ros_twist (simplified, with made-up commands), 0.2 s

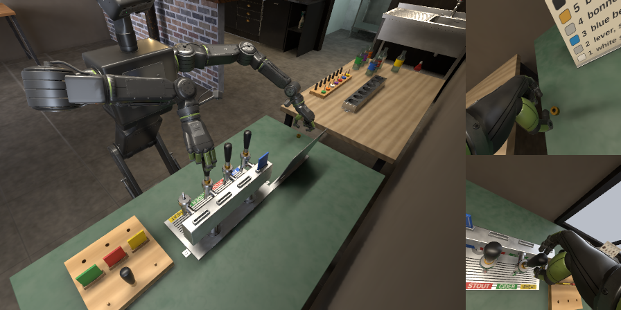R 492 -50 1071, 0 0 -100, 95 -31 0, 35, tips 15 21 124, 24 71 125, 6 71 125, -10 40 64, -21 39 58. L 493 610 852, 0 -1 -100, -98 -21 0, 19, tips 17 -23 106, 17 -70 108, 6 -43 74, -10 -40 66, -22 -39 60. Base. Camera 903 -372 1590, -49 54 -69, 72 70 3

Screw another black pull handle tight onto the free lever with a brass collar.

right_twist: {linear: {x: -0.002, y: -0.001, z: 0.003}, angular: {x: 0.03, y: 0.00, z: 2.03}}
right_gripper: {position: 0.028}
right_thumb: {thumb_x: 0.002, thumb_y: 0.019, thumb_z: 0.001}
right_index: {index_x: 0.000, index_y: -0.020, index_z: 0.000}
right_middle: {middle_x: 0.000, middle_y: -0.020, middle_z: 0.000}
right_ring: {ring_x: 0.000, ring_y: 0.000, ring_z: 0.010}
right_little: {little_x: 0.001, little_y: 0.004, little_z: 0.005}
left_twist: {linear: {x: 0.000, y: 0.000, z: 0.000}, angular: {x: 0.00, y: 0.00, z: 0.00}}
left_gripper: {position: 0.019}
left_thumb: {thumb_x: 0.000, thumb_y: 0.000, thumb_z: 0.000}
left_index: {index_x: 0.000, index_y: 0.000, index_z: 0.000}
left_middle: {middle_x: 0.000, middle_y: 0.000, middle_z: 0.000}
left_ring: {ring_x: 0.000, ring_y: 0.000, ring_z: 0.000}
left_little: {little_x: 0.000, little_y: 0.000, little_z: 0.000}
cmd_vel: {linear: {x: 0.000, y: 0.000}, angular: {z: 0.00}}
